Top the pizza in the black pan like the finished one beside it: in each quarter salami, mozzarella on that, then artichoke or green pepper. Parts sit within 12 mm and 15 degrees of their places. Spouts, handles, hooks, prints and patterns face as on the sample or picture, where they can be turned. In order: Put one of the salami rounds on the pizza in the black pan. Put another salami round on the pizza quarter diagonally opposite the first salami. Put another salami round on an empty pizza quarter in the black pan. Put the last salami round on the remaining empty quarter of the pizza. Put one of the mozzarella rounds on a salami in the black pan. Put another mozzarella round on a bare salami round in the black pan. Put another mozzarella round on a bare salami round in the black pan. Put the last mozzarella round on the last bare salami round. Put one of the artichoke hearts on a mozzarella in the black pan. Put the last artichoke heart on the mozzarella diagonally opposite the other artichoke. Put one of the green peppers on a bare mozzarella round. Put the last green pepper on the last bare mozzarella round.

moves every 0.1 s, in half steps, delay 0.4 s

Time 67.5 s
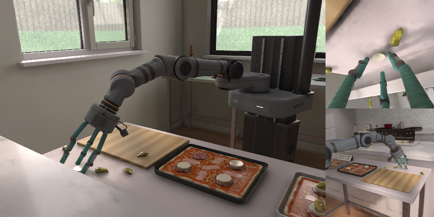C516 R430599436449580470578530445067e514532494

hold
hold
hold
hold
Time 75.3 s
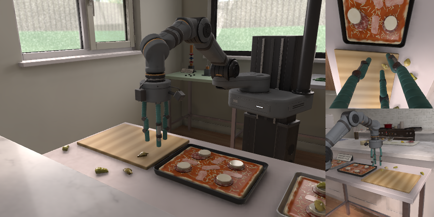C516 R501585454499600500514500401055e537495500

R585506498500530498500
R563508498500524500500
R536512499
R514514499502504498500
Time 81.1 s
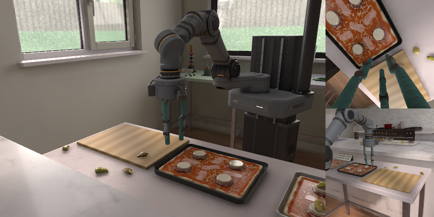C516 R503584451501600500452501412047e535498496

R471514497498506502500
R488512500
R496506499
hold
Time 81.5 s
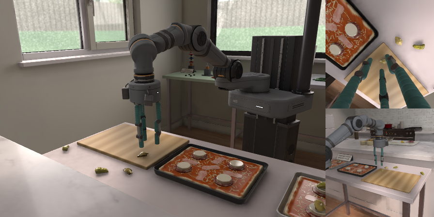C516 R485587451501600500440501420047e525510492

hold
hold
R505508505
R510516512
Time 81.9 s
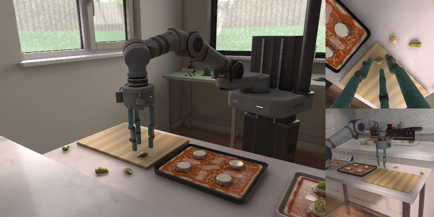C516 R482589451500600500438500421047e524512491

R516528517
R516538517
R510534510500498500500
R503524504
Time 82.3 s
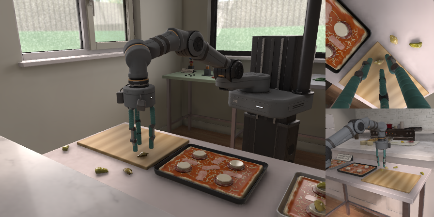C516 R483591452500600500438500421047e525510493

R502516500e496510503
R500512500
hold
hold
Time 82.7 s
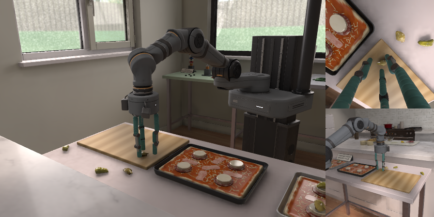C516 R485598454500600500439500421047e525509495

hold
R500500500500500500479
hold
hold
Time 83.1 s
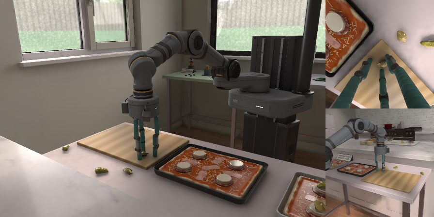C516 R485599454500600500439500421047e525510495

hold
hold
R500500500500500500494
hold
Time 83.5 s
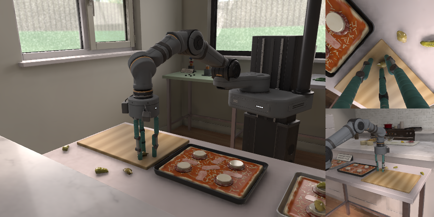C516 R485599454500600500439500421039e525510495

hold
R500500500500500500507
hold
hold
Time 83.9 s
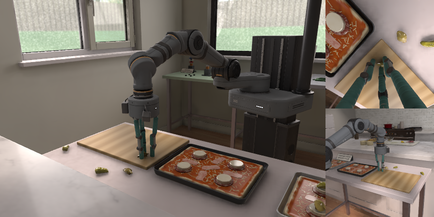C516 R485599454500600500439500421028e525510495

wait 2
R500484500
R502464500500498500500
R516450497500488500500
R531446492500476500500
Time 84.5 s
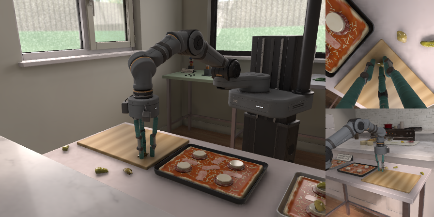C516 R485599454500600500439500421028e525510495

R550458486500458500500
R564476482502442500500
R572486480502436500500
R574488480502434498500
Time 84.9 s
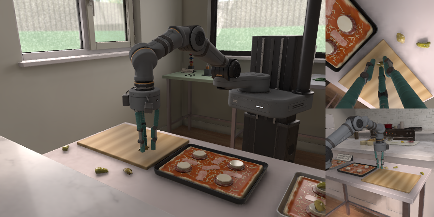C516 R488590453500600499446499416028e528504496

R572490480500434498500
R572492482500436498500
R572494482500436498500
R572496480502436498500
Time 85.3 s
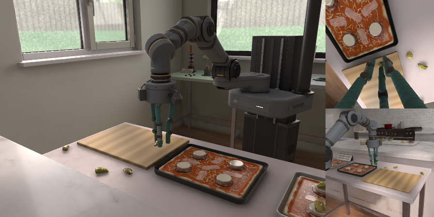C516 R503586449499600500490500401028e537497496

R574498480502436498500
R574500480500436498500
R572502480500434498500e532498496
R572504482500434500500
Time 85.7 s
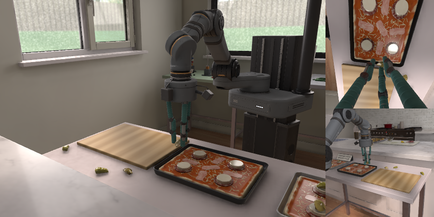C516 R517584446500600499532500405028e543493496

R572506480500436500500
R574506480500436498500
R574508480502436498500
R570508481502438498500
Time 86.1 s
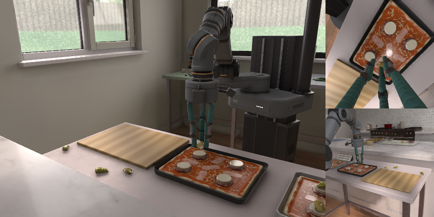C516 R533585441500600500573500432028e551491494

R558508483500446500500
R544510487500458500500
R526512495500476498500
R510514498
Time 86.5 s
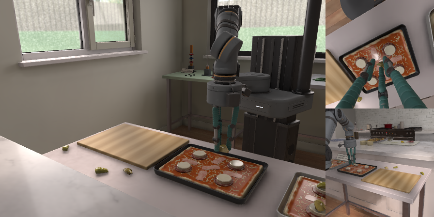C516 R550586437500600500598500480028e561491490

hold
hold
R500500500
hold
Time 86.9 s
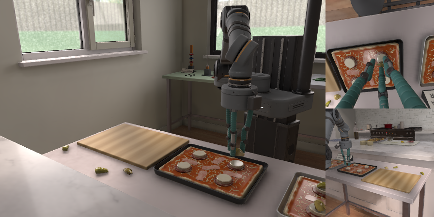C516 R557588435500600500600500500028e564491489

R500502500500498500500
R500506500500492500500
R500514500500488500500
R498520500500490500500
R498522500500494500500
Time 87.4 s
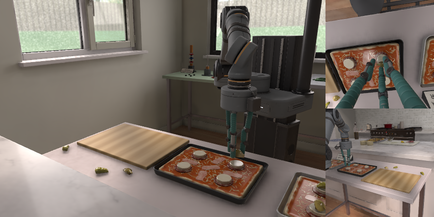C516 R557589435501600500600499500028e564492488

R500518500
R502512500500500500513
hold
R500502500
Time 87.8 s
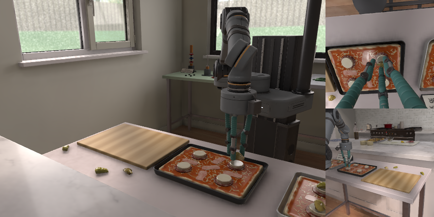C516 R557593435501600500600499507028e563493487

hold
R498496500
R500482500
R498464500
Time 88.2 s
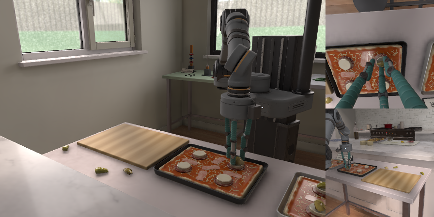C516 R557595435501600500600499507038e563494487

R486446501498496500500
R465436499496494501506
R431454499492488500500
R402482500487482498500
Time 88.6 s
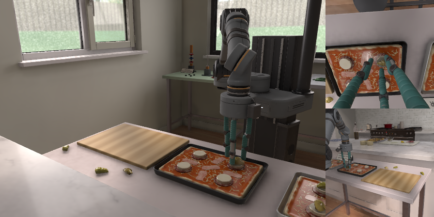C516 R557593435501600500600499507041e563493487

R388498501484480499500
R386500499484478501500
R388502499484478501500
R390506499484480503500
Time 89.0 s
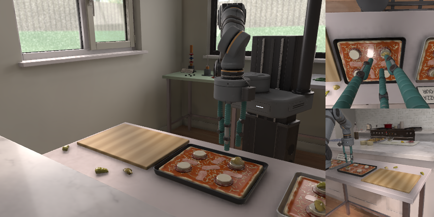C516 R549582435500600496599500512045e560489492

R390510499484480503500
R390510499484480503500
R390514499482480503500
R390518499483480505500
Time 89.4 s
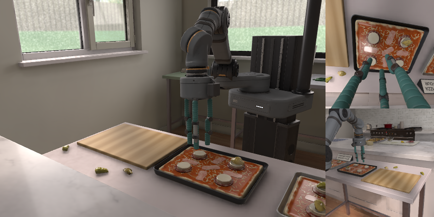C516 R525581435502599485596502528047e547492497

R388520501483480507500
R394522498483482505500
R410520497485484505500
R432518495489486504500
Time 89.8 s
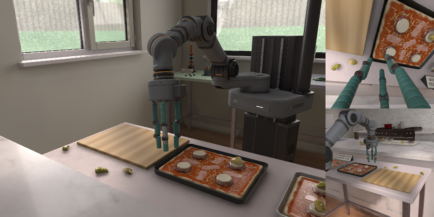C516 R498584434504596473590509543047e530502499

R460516493
R484516493496498503500
hold
hold
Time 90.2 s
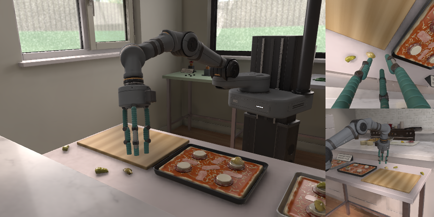C516 R477589435505593463583517553047e517517499

hold
hold
hold
R500500500
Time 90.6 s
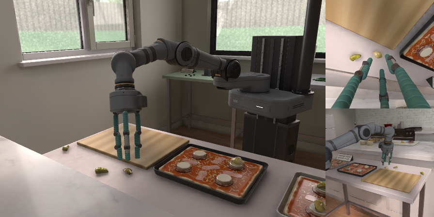C516 R473591434505592461581519555047e516519499

R498510498
R497526493
R497536486500498500500
R499540484
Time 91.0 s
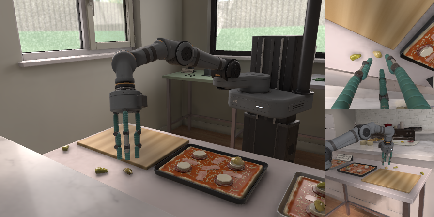C516 R473591434504592461581519555048e516519499

R499534486
R500524490
R499512494
hold
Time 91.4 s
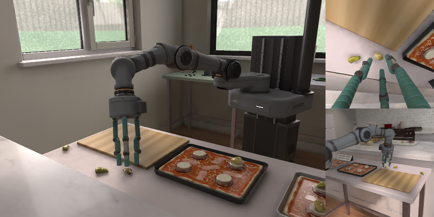C516 R473597432505592461581519555047e515523497

hold
R502504498500500500479
hold
hold
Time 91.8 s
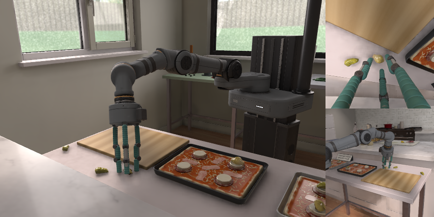C516 R473601430504592461581520555047e515527495

hold
hold
hold
R500500502500500500492
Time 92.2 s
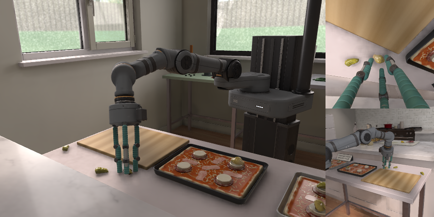C516 R472601430504592461581520555038e515527496

hold
hold
R500500500500500500504
hold
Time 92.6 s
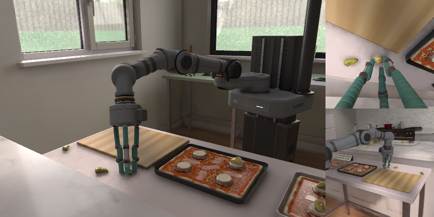C516 R473601430504592461581520555031e515527495

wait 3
R500484498
R502466500500502498500
R512448500502510500500
R525442501506522499500
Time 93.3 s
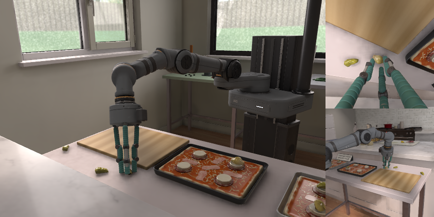C516 R473601430504592461581520555030e515527496

R545454504510540498500e545426512
R562472503511556496500e559424511
R567482501510562498500
R569486501508564499500
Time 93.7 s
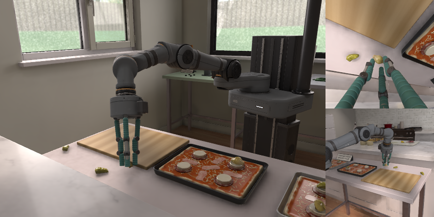C516 R475591430501593462585518549030e519518496

R569492501506566499500
R570492503504566501500
R570494503503566504500
R569498501501566504500
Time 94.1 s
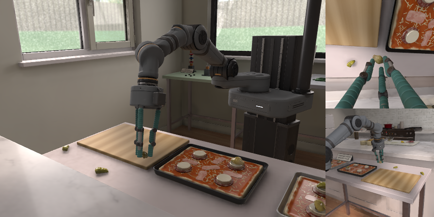C516 R489587430488595471598515508030e532502498

R567500501497566507500
R567502501496564509500
R557502501496556509500
R543506500495544507500
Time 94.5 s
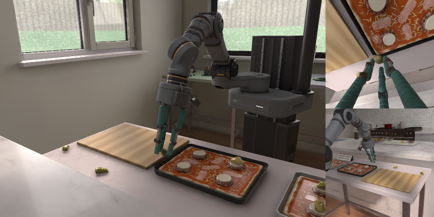C516 R504585431474595481591517462030e546494495

R522512500496528503500
R506514501
hold
hold
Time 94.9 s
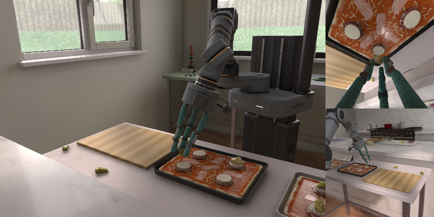C516 R517586431463592490567520429030e557493490

hold
R498510498500496500500
R493518497500492500500
R491522498500492500500
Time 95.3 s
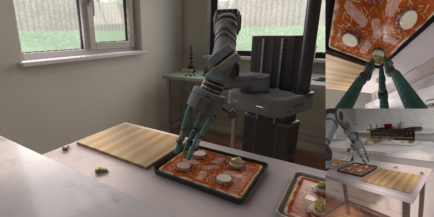C516 R517588431462592492563519425030e557494489

R491520498
R495514497
R495508497500500500511
hold
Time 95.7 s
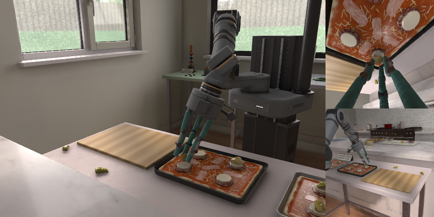C516 R517590431462592490566519427030e557495489

R500502500
hold
R502498502
R507486503
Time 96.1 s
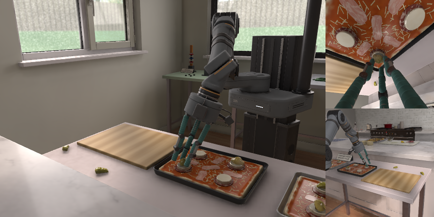C516 R515593430463592490567519428038e556497487

R511470504
R511448506
R500434508498500500500
R459452508
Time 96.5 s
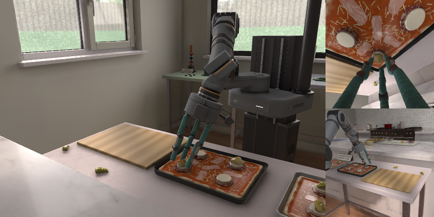C516 R516592430463592490567519428041e556496488

R416480508498500500500
R391500506496500501500
R389506507496498501500
R394506508496498501500
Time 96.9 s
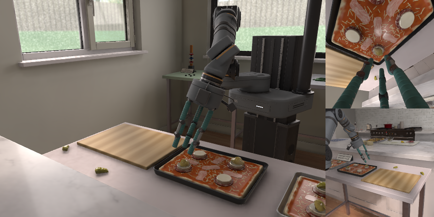C516 R514580432462592489567519428041e556490493

R395510506494498501500
R395516504494498503500
R395520506494498503500
R397524505
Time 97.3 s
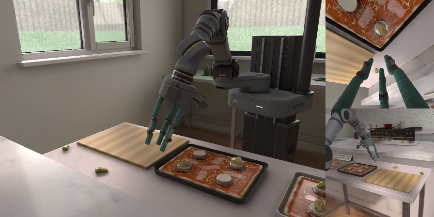C516 R494581433463592487567517428041e547494493

R400526507494498501500
R417524504
R439518501496498503500
R467514496
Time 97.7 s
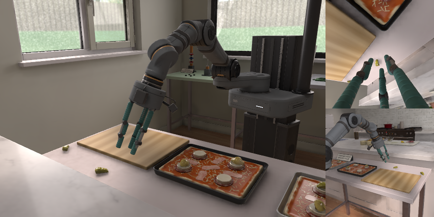C516 R468585435462591483568515429041e532505492

R485512497
R495508497
hold
hold
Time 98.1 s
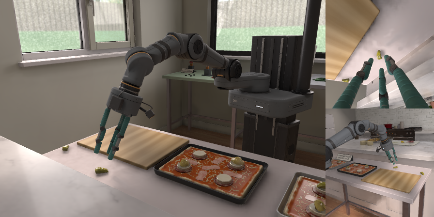C516 R455589436462591481569514429041e524513491

hold
hold
R496510499500498500500
R491520496500496500500
R486534492500496500500
